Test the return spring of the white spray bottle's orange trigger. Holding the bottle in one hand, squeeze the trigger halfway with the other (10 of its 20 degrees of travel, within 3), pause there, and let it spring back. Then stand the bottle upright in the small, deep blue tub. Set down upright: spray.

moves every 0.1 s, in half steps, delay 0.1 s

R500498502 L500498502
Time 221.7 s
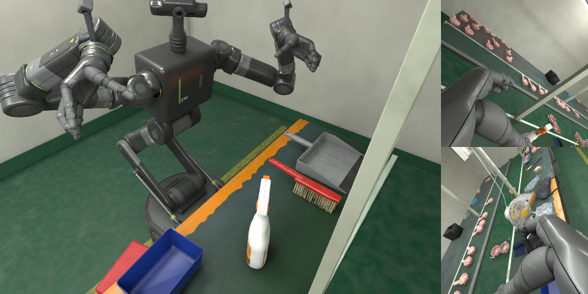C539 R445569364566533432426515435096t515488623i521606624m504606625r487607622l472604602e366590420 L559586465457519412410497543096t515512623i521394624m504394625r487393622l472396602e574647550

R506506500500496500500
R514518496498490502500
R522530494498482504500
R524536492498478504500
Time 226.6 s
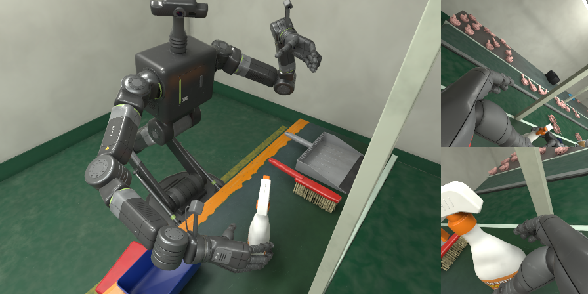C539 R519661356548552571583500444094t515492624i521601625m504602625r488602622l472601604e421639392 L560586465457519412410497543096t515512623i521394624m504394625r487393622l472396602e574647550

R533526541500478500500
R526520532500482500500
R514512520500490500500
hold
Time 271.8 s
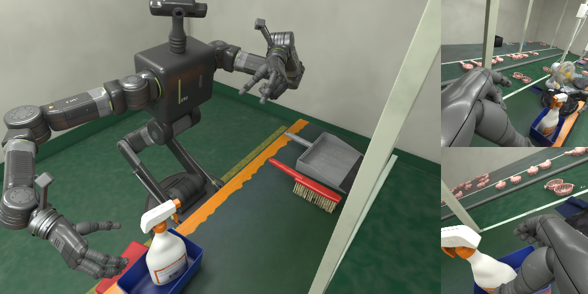C539 R440641340578554532539499408087t515496624i521598625m504598625r487598622l473595607e362614419 L521593419433558454462526589071t515512623i515395623m506457574r490460566l479461560e571624517

R490486498
hold
hold
hold
hold
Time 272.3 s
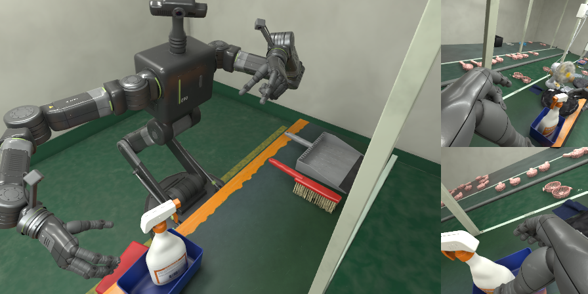C539 R438639339578554532539499408087t515496624i521598625m504598625r487598622l473595607e362614419 L521593419433558454462526589071t515512623i515395623m506457574r490460566l479461560e571624517

hold
hold
R502498502
hold
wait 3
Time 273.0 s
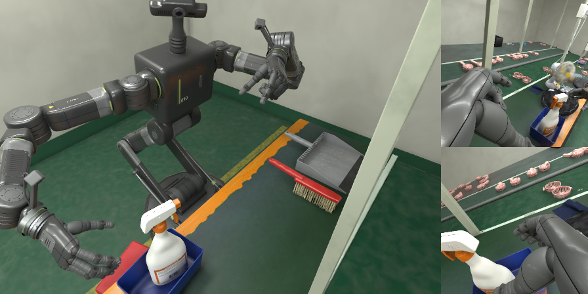C539 R438639339578554532539499408087t515496624i521598625m504598625r487598622l473595607e362614419 L521593419433558454462526589071t515512623i515395623m506457574r490460566l479461560e571624517

hold
hold
hold
hold
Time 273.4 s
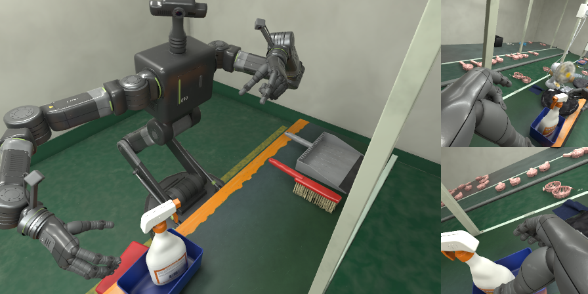C539 R438639339578554532539499408087t515496624i521598625m504598625r487598622l473595607e362614419 L521593419433558454462526589071t515512623i515395623m506457574r490460566l479461560e571624517

hold
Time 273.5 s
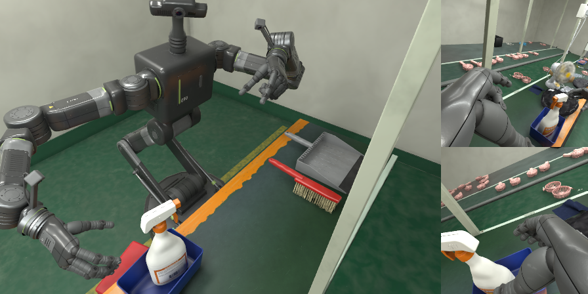C539 R438639339578554532539499408087t515496624i521598625m504598625r487598622l473595607e362614419 L521593419433558454462526589071t515512623i515395623m506457574r490460566l479461560e571624517

hold
hold
hold
hold
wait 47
done
